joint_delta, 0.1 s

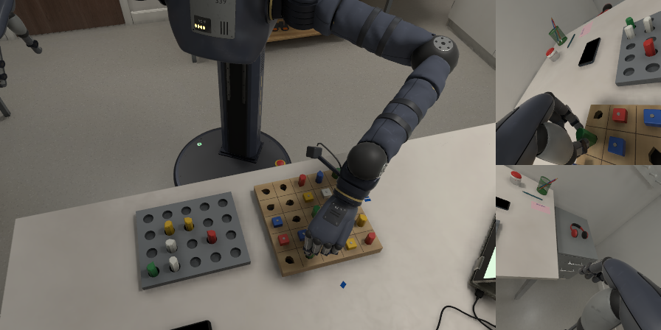R joints 89 67 -54 120 78 -98 47, 474 -294 1062, 0 0 -100, 100 0 0, 96, tips 15 -12 123, 21 106 124, 4 106 125, -13 107 122, -28 104 102. L joints 71 76 -84 99 79 -37 6, 561 384 805, 8 -3 -100, -94 33 -8, 3, tips 15 -35 124, 15 -62 125, 7 -45 63, -10 -42 56, -22 -42 51. Torso joints 584. Camera 944 346 1526, -60 -18 -78, -30 96 1

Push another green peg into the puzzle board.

R500500500501500500500500 L496498499498498505500497t502487496i502513496m500500500r500500500l501500500
